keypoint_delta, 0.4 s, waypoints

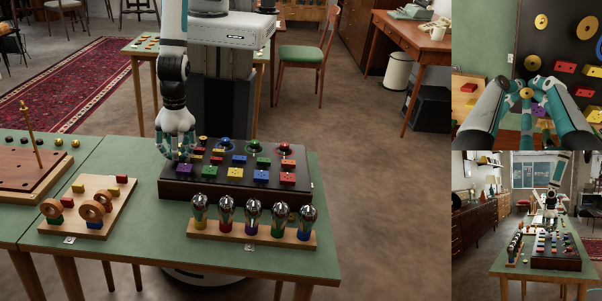R -123 539 848, 0 100 -1, 62 0 -78, 19, tips 0 -17 146, 17 -5 146, 10 14 146, -10 14 146, -16 -5 147. Base. Camera 633, 2 53 85, 100 -3 0

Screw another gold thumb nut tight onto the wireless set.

R500502500529499494472499506t500517490i475506484m487480485r512483488l525506484 B500500500
